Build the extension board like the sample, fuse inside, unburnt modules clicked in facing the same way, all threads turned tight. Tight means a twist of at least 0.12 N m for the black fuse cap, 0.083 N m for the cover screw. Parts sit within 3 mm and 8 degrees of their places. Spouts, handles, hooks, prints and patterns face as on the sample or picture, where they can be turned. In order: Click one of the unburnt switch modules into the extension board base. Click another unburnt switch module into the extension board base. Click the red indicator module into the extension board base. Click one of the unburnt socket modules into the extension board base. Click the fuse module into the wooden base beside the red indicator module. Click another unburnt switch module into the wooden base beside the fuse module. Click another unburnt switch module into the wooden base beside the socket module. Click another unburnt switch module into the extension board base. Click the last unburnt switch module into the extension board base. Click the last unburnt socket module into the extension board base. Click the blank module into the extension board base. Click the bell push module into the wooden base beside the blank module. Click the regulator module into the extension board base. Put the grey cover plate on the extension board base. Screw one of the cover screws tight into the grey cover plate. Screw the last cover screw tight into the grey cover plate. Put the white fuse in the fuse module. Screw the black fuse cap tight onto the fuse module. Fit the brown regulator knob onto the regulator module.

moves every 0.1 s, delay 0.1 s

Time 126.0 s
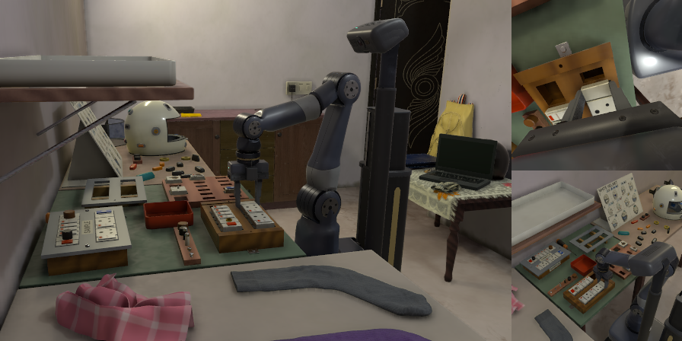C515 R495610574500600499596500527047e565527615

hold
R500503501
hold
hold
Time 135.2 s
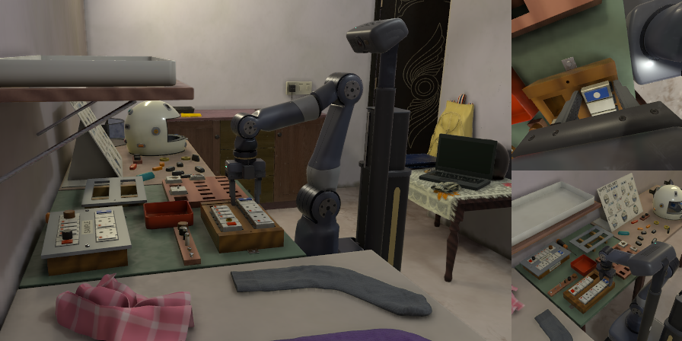C515 R493609581500600500596500528062e567527614

R492486506
R483487513
R473493522
R464498528
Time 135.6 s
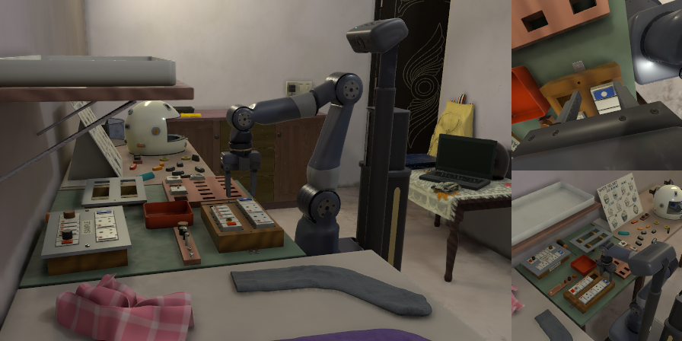C515 R486604587500600499596500528062e564527611

R459502532
R457504534
R457504535
R457503534
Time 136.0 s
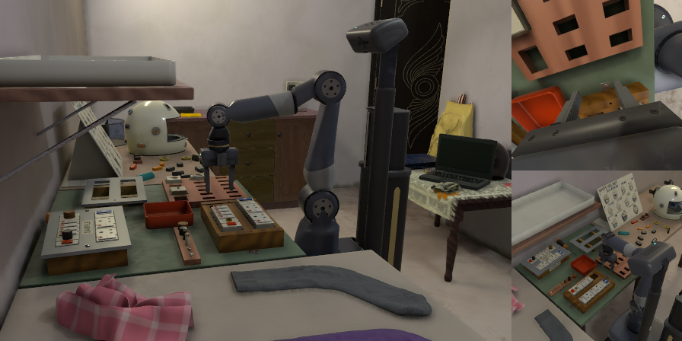C515 R468605601501600499596500528062e549526607

R457503534
R457504534
R457504534
R458504533
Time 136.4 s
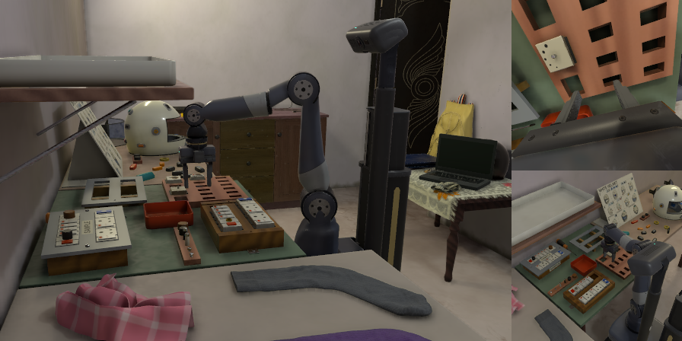C515 R449607615501600499596499528062e530528609

R463504529
R471504523
R482504514
R490504507
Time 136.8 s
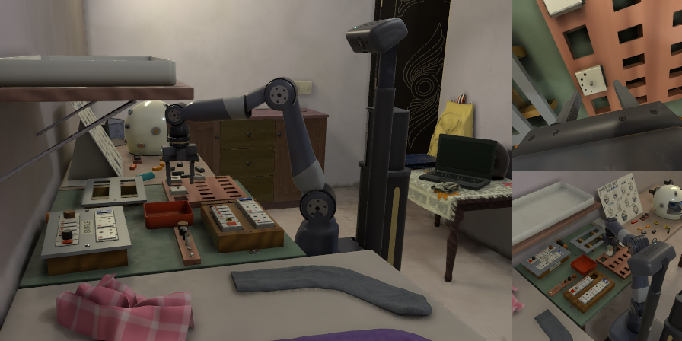C515 R436609625501600499596500528062e517532612

R496503503
hold
hold
hold
hold
